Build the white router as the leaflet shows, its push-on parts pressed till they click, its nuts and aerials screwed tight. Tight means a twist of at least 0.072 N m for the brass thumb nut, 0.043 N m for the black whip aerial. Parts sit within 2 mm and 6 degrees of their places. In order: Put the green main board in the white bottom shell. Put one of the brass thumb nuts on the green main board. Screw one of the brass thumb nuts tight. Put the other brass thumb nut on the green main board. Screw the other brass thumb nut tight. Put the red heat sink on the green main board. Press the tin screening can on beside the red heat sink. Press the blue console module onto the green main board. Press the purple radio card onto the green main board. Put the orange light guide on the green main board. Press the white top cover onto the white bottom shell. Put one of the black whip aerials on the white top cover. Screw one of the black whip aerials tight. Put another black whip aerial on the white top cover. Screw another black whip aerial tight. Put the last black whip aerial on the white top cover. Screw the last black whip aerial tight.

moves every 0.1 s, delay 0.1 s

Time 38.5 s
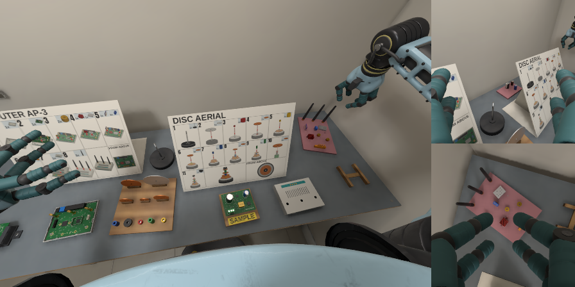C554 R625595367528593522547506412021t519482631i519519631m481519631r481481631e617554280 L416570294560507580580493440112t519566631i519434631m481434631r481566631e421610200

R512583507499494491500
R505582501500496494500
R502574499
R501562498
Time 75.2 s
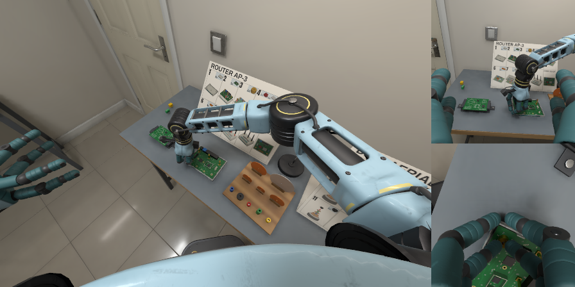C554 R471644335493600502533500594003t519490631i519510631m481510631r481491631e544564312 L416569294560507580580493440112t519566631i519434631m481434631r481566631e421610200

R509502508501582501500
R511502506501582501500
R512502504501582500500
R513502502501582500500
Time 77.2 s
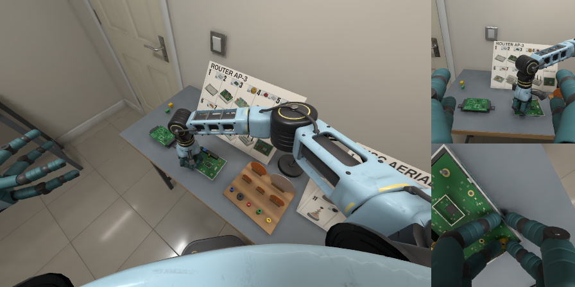C554 R476644329502600492402500481003t519490631i519510631m481510631r481490631e546569311 L416569294560507580580493440112t519566631i519434631m481434631r481566631e421610200

R507497501500459500500
R510498503500436500500r500501500
R510498505500426500500m500499500r500501500
R509499508500422500500m500499499
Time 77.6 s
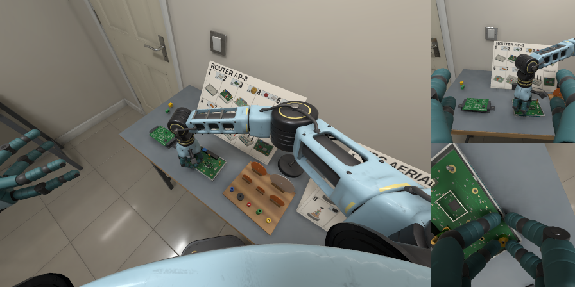C554 R478643330505600493416500446003t519490631i519510631m481510632r481489632e546567311 L416569293560507580580493440112t519566631i519434631m481434631r481566631e421609200

R507499509500420500500
R505500510500419500500
R503499511500419500500
R500499511500419500500
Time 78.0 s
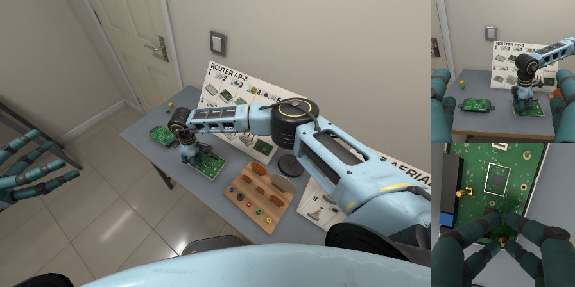C554 R480643333508600499485500401003t519490631i519510631m481509631r481490632e545566311 L416569293560507580580493440112t519566631i519434631m481434631r481566631e421609200

R498499511500420500500
R495499509500420500500
R493499508501420500500
R491500506501419501500
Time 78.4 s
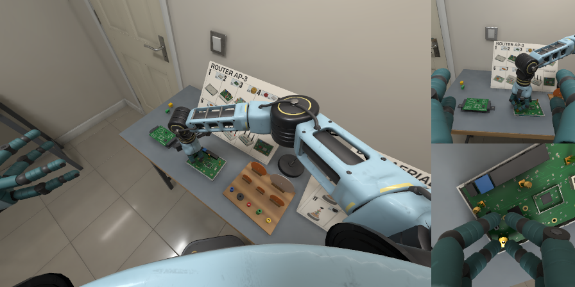C554 R479643337507600505565499424003t519490631i519510631m481509631r481490632e545564311 L416569293560507580580493440112t519566631i519434631m481434631r481566631e421610200

R491500504501419501500
R490499501500419500500
R490499499500420500500
R490499496500420500500
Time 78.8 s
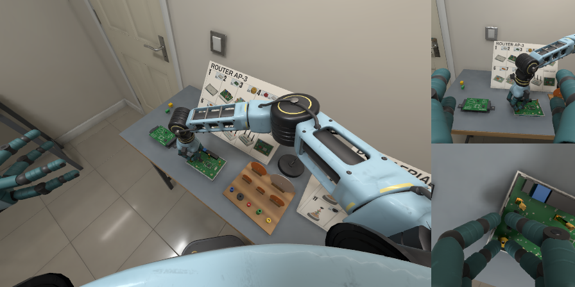C554 R475643338500600508600500500003t519490631i519510631m481509631r481490632e544564311 L416569293560507580580493440112t519566631i519434631m481434631r481566631e421610200

R490500494500420501500
R492500492500419501500
R493500490500419501500
R496499489500419501500
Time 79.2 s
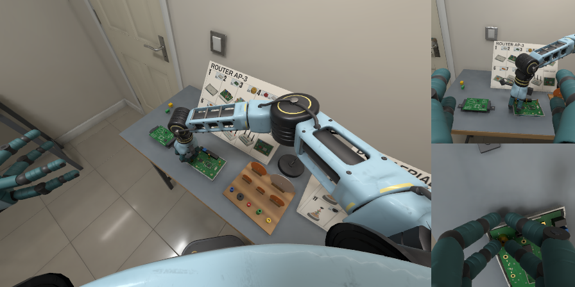C554 R472643337494600505565500576003t519490631i519510631m481509631r481490632e545564311 L416569293560507580580493440112t519566631i519434631m481434631r481566631e421610200

R498499488500420501500
R501499488500420501500
R503500488500420500500
R506501489500420500500
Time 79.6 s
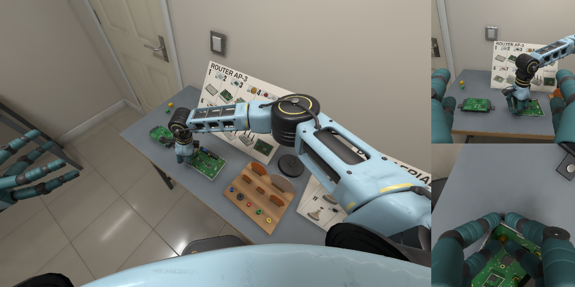C554 R471643333492600499485500599003t519490631i519510631m481509631r481490632e545564311 L416569293560507580580493440112t519566631i519434631m481434631r481566631e421610200

R507502490500423500500
R506503492499443500500
R504504495
R502503497500485500500
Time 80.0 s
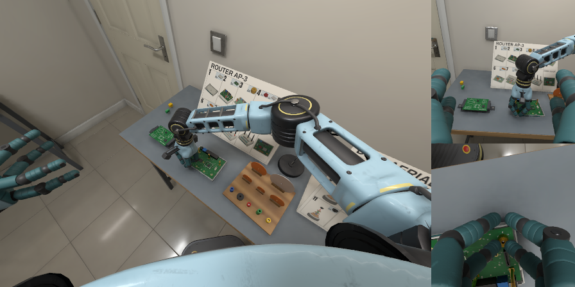C554 R473643330495600494422500562003t519490631i519510631m481509631r481490632e545565311 L416569293560507580580493440112t519566631i519434631m481434631r481566631e421609200

R501503498500495500500
Rm500501501
Rr500500499
R501502499
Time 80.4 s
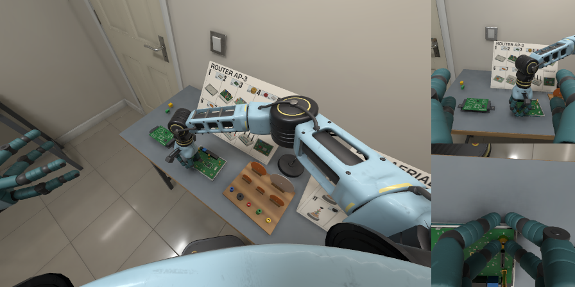C554 R473644330496600493417500556003t519490631i519510631m481509631r481490631e544565311 L416569294560507580580493440112t519566631i519434631m481434631r481566631e421610200

hold
R501502499500505500500m500502501
R499502502500524500500r500501500
R497502504500548500500e499498500
R496502507499566501500
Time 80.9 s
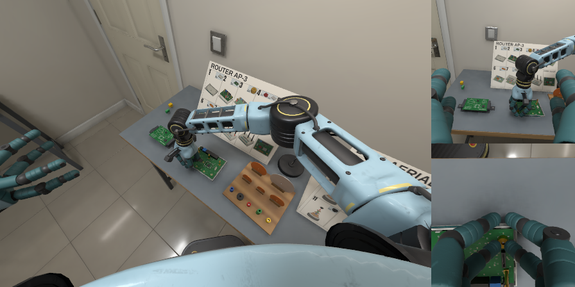C554 R472644331495600495429500570003t519490631i519510631m481509631r481490631e544565311 L416569294560507580580493440112t519566631i519434631m481434631r481566631e421610200

R496502509500576501500m500503501
R498502511500580501500
R500502512500582501500
R503502512500582501500r500501501
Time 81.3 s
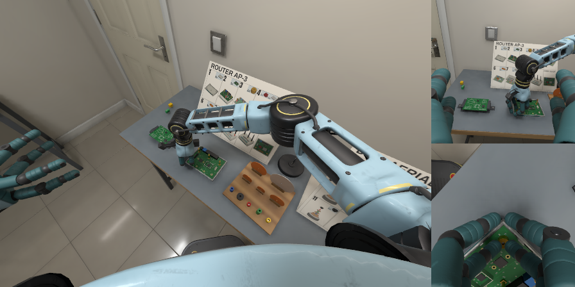C554 R471644334492600500502500600003t519490631i519510631m481510631r481490631e544564311 L416569294560507580580493440112t519566631i519434631m481434631r481566631e421610200

R505502511500582501500
R508502510500582500500
R510502508501582500500m500502502
R512502506501582500500
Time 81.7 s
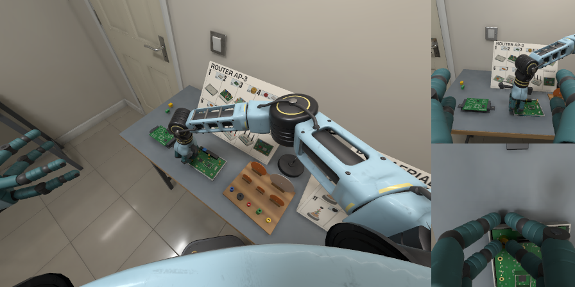C554 R472644337495600506577500564003t519490631i519510631m481510631r481491631e544564312 L416569294560507580580493440112t519566631i519434631m481434631r481566631e421610200

R513502504501582500500
R514502502501582500500m500501501r500499500
R513502499501582500500
R513502496501582500500
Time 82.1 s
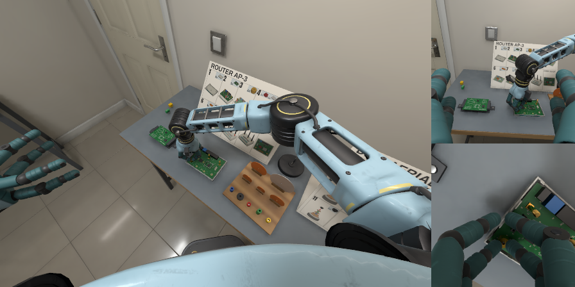C554 R476644338501600508599500483003t519490631i519510631m481510632r481490631e544564312 L416569294560507580580493440112t519566631i519434631m481434631r481566631e421610200

R512502494501581500500
R510502492500581499500
R508502490500581499500m500501500
R506502489500582499500
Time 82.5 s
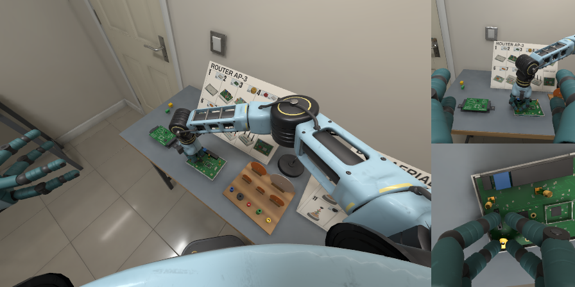C554 R479644336507600504552500415003t519490631i519510631m481510632r481490631e545565311 L416569294560507580580493440112t519566631i519434631m481434631r481566631e421610200

R504502488500582499500m500500499
R501502488500582499500e499504498
R499502488500582499500
R496502489500582499500
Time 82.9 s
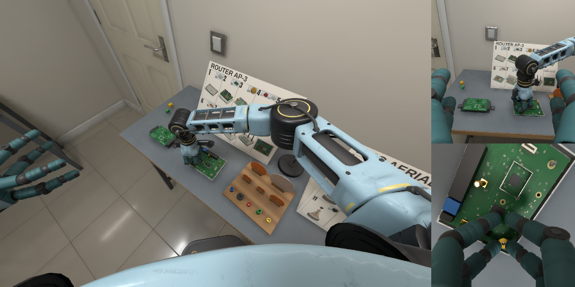C554 R479644333508600497469500405003t519490631i519510631m481510631r481490631e545567311 L416569294560507580580493440112t519566631i519434631m481434631r481566631e421610200

R494502490500582500500
R492502491500582500500m500500501
R492501493500578500500
R494499495499558500500
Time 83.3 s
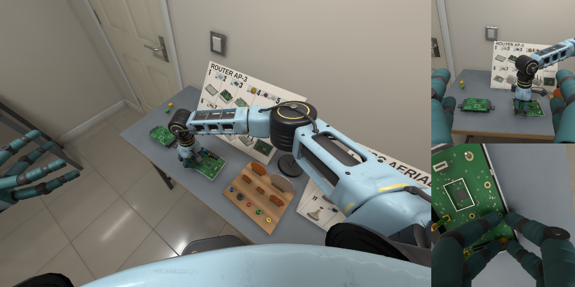C554 R477644330503600493408500461003t519490631i519510631m481510631r481490631e545568311 L416570294560507580580493440112t519566631i519434631m481434631r481566631e421610200

R497496497499531500500
R502496499499493500500m500499500
R507497501500462500500
R510498504500440500500
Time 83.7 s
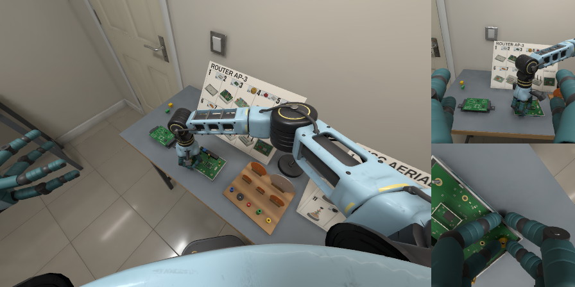C554 R477643329503600492404500472003t519490631i519510631m481510631r481490631e545568310 L416570293560507580580493440112t519566631i519434631m481434631r481566631e421610200

R510498505500429500500
R509498507500425500500
R507499508500424500500
R505500509500424500500
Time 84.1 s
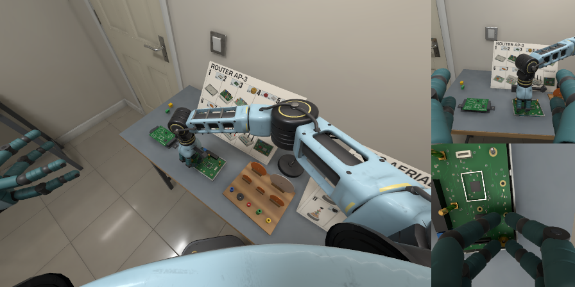C554 R479643332507600496450500413003t519490631i519510631m481510631r481490631e545567311 L416570293560507580580493440112t519566631i519434631m481434631r481566631e421610200

R503500510500423500500
R501499511500423500500
R499499511500423500500
R496499509500424500500
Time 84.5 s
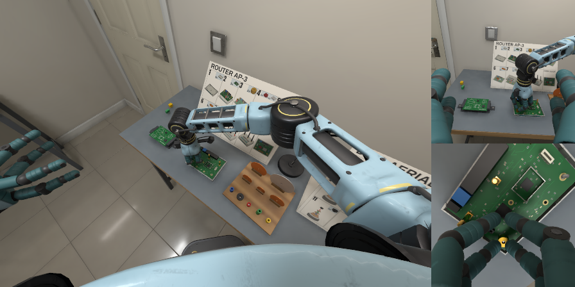C554 R480643335508600502530500405003t519490631i519510631m481510631r481490631e545565311 L416570293560507580580493440112t519566631i519434631m481434631r481566631e421610200

R495500508501424500500
R493500506501424500500
R492499505501423501500
R490499503500423501500
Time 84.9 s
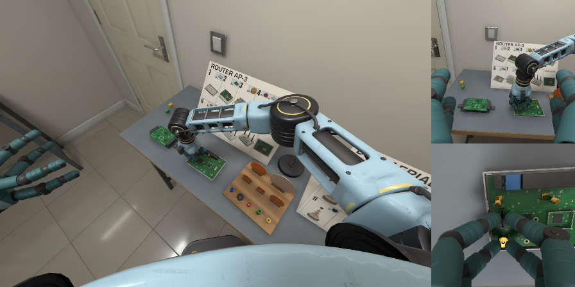C554 R477643338504600507590500456003t519490631i519510631m481510631r481490631e544564311 L416570293560507580580493440112t519566631i519434631m481434631r481566631e421610200

R490499501500423500500
R490499498500424500500
R490499496500424500500
R491499494500424501500
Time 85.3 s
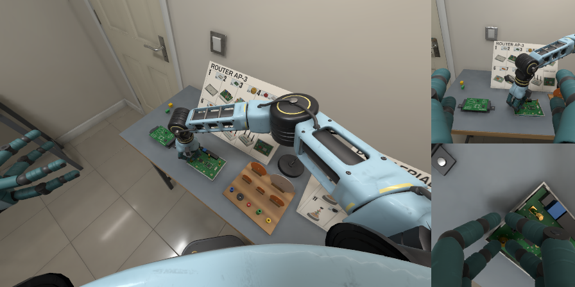C554 R474643338498600508593499535003t519490631i519510631m481510631r481490631e544564311 L416570293560507580580493440112t519566631i519434631m481434631r481566631e421610200

R493500492500423501500
R495500491500423501500
R497500490500423501500
R498500489500424501500
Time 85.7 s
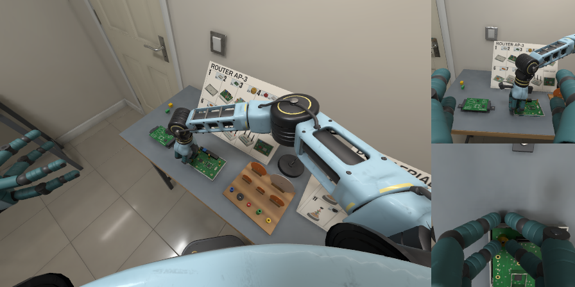C554 R471643335493600503538500593003t519490631i519510631m481510631r481490631e545564311 L416570293560507580580493440112t519566631i519434631m481434631r481566631e421610200

R499502489500427501500
R500503491500446500500
R501504494500468500500
hold
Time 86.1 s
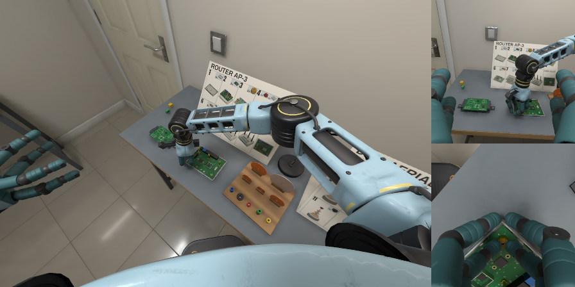C554 R471644333492600498475500597003t519490631i519510631m481510631r481490631e545565311 L416570293560507580580493440112t519566631i519434631m481434631r481566631e421610200

R502503498
hold
hold
hold
R501502503500523500500m500500499
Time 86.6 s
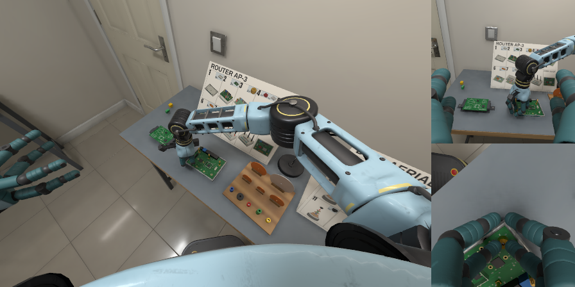C554 R471644333492600498471500596003t519490631i519510631m481510631r481490631e544565311 L416570294560507580580493440112t519566631i519434631m481434631r481566631e421610200

R501502506500546500500
R502502509500565500500
R504502510500573501500
R505502510500576501500
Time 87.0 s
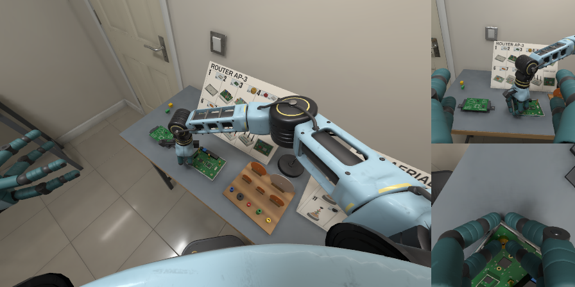C554 R471644335493600501514500599003t519490631i519510631m481510630r481491631e544565311 L416570294560507580580493440112t519566631i519434631m481434631r481566631e421610200

R507502510501577501500
R508502508501578500500m500499501e498497500
R510502507501578500500
R511502505501578500500
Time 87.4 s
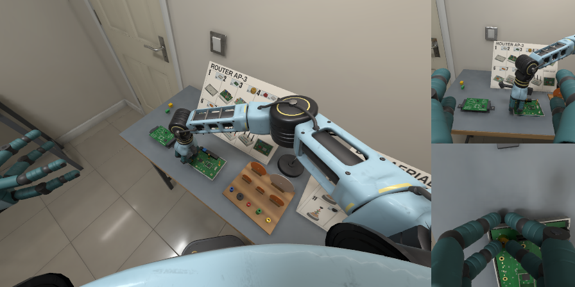C554 R473644337495600506582500558003t519490631i519510631m481510631r481491630e544564312 L416570294560507580580493440112t519566631i519434631m481434631r481566631e421610200

R512502503501578500500
R513502500501578500500
R513502497501578500500
R512502495501578500500r500498502
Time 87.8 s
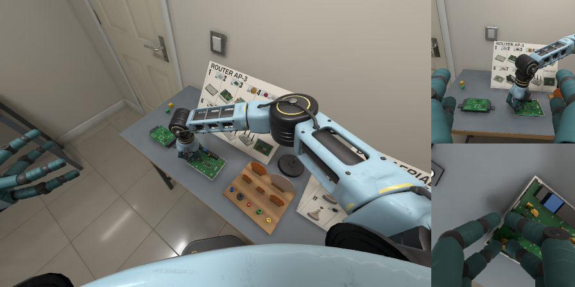C554 R476644338501600508598500480003t519490631i519510631m481510631r481491631e544564311 L416569294560507580580493440112t519566631i519434631m481434631r481566631e421610200

R511502493500578499500
R509502492500578499500
R508502491500574499500t500506500i500495500m500494500r500504501
R506500492500555499500r500505500
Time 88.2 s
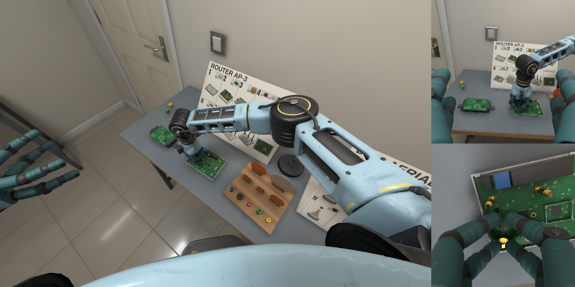C554 R479644336506600504553500415003t519490631i519510631m481510631r481490632e545565311 L416569294560507580580493440112t519566631i519434631m481434631r481566631e421610200

R504499495500533499500t500502499i500499499m500498499r500503499
R503502497t500505497i500492496m500491496r500509496
R502505499t500505498i500493497m500492497r500508497
R502508499t500509497i500487495m500486494r500514494
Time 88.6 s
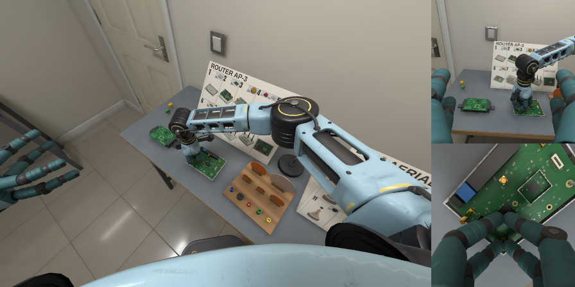C554 R480643335508600501518500402000t519494631i519507631m481507631r481493631e545566311 L416569294560507580580493440112t519566631i519434631m481434631r481566631e421609200

R502510498500504499500t500504499i500494498m500493497r500507497
R502510496500519499500
R502511494500537499500m500493498
R501511492500551499500t500503499m500493498r500508498
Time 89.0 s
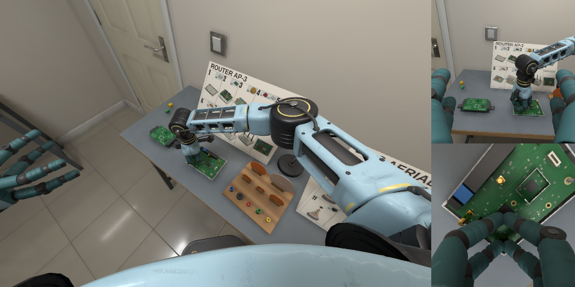C554 R479644335507600501509500400000t519495631i519507631m481507631r481493631e545566312 L416569294560507580580493440112t519566631i519434631m481434631r481566631e421610201

R500510491500558499500t500503498
R498510491499561499500i500495498
R497510491499562498500t500503498
R496510492498563499500
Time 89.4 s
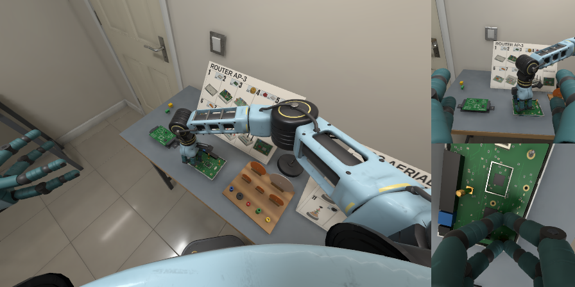C554 R479644333506600497452500412000t519494631i519507631m481507631r481493631e545568312 L416569294560507580580493440112t519566631i519434631m481434631r481566631e420610201

R495510493498563499500t500502499
R494510494498563499500
R494510495498560499500
R496510496498545499500
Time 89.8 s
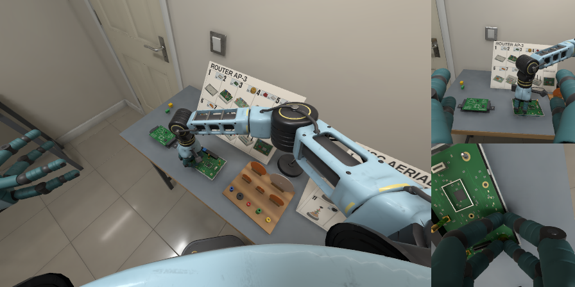C554 R477644331502600494408500460000t519494631i519507631m481507631r481493631e546569311 L416569294560507580580493440112t519566631i519434631m481434631r481566631e421610201

Ri500496498
hold
hold
hold
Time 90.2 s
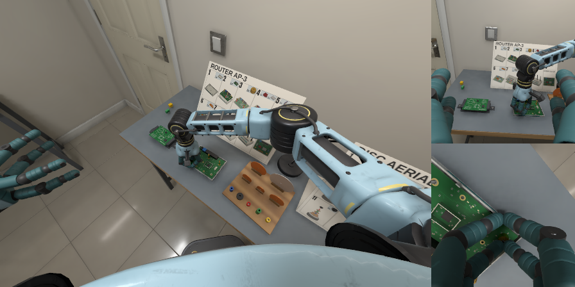C554 R475644330501600494401500488000t519494631i519507631m481507631r481493631e545570311 L416569294560507580580493440112t519566631i519434631m481434631r481566631e421610201

hold
R501507497
R502501497t500499500i500500499m500497499r500504499
R502491497t500493500i500506500m500503500r500497500
R503478495499499501500t500492500i500508500m500505500r500494500e508487505
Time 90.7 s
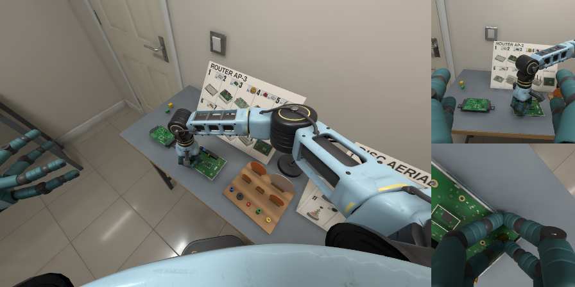C554 R476644330501600494401500489000t519493631i519507631m481507631r481493631e546569311 L416569294560507580580493440112t519566631i519434631m481434631r481566631e421610200

R506461486503493504500t500487500i500513500m500512500r500487500
R512449474507486508500r500489500
R518446461512478511500t500494500
R523447451515473513500i500503500m500503500r500497500
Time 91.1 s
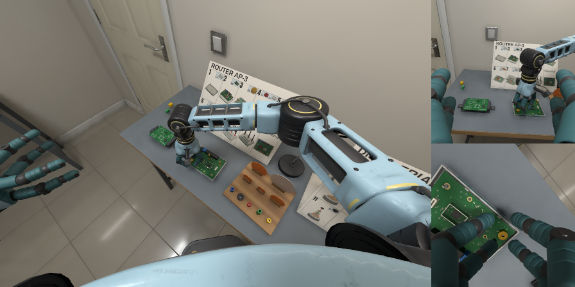C554 R477633325496600497402496480022t519480631i519519631m481517631r481483631e556562313 L416569293560507580580493440112t519566631i519434631m481434631r481566631e421609200

R526452444518470513500
R526457442518471512500t500501500i500499500
R524464446516475510500
R520470453513480507500
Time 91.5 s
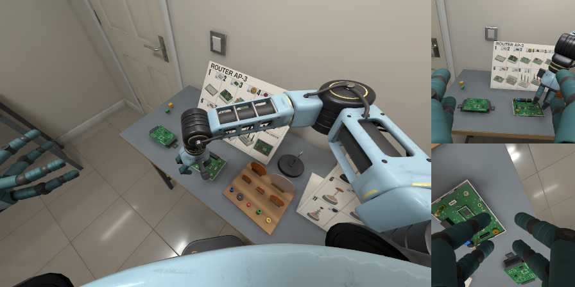C554 R484618310481597513414490451024t519480631i519520631m481519631r481481631e571555313 L416569293560507580580493440112t519566631i519434631m481434631r481566631e421610200

R516478464509487505500t500501500
R512484473506491503500
R507490484
R504495491
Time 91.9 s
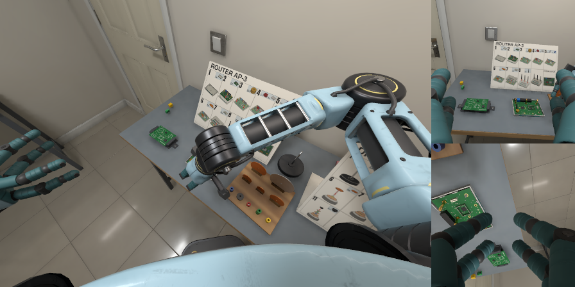C554 R488611299473594520423491437022t519481631i519519631m481519631r481481631e575552312 L416569294560507580580493440112t519566631i519434631m481434631r481566631e421610200

hold
hold
hold
hold
B500498494
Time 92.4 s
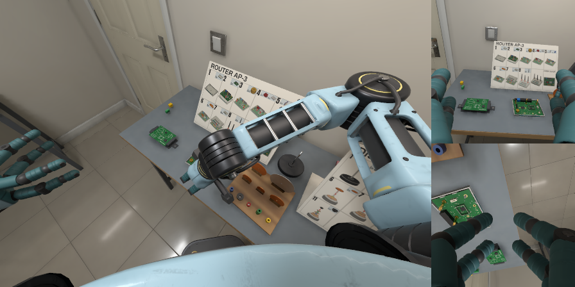C554 R489610298473594520423491436022t519481631i519519631m481519631r481481631e575552312 L416569294560507580580493440112t519566631i519434631m481434631r481566631e421610200

B499494484
B498490472
B497486461
B496483450
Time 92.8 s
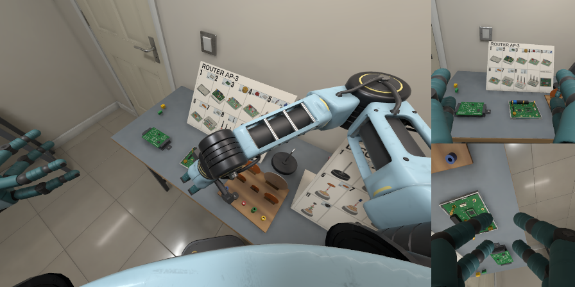C554 R489610298473594520423492436022t519481631i519519631m481519631r481481631e576552312 L417569294560507580580493440112t519566631i519434631m481434631r481566631e422610200

B495479441
B494476433
B493474427
B493473422
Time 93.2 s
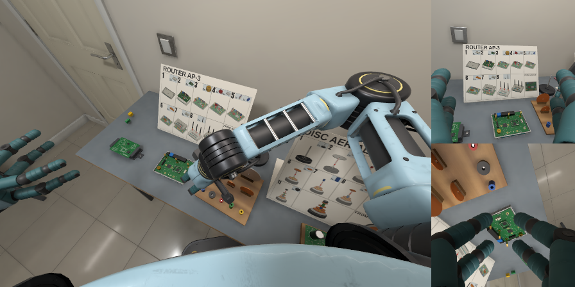C554 R489610297473594520423491436022t519481631i519519631m481519631r481481631e576552312 L416569293560507580580493440112t519566631i519434631m481434631r481566631e421609200

B493472419
B492471418
B492471419
B493473422
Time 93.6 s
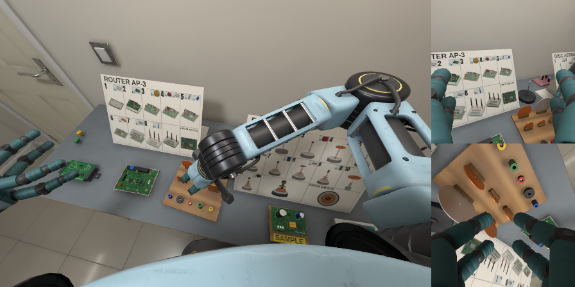C554 R489610297473594520423491436022t519481631i519519631m481519631r481481631e575552312 L416569293560507580580493440112t519566631i519434631m481434631r481566631e421609199

B494474426
B494476431
B494478439
B495482448
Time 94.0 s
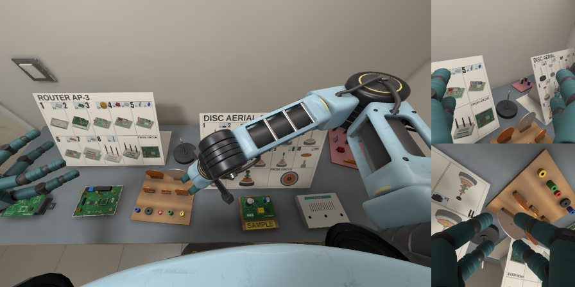C554 R489610297473594520424491436022t519481631i519519631m481519631r481481631e575552312 L416569293560507580580493440112t519566631i519434631m481434631r481566631e420609199

B497485458
B498489469
B499493481
hold
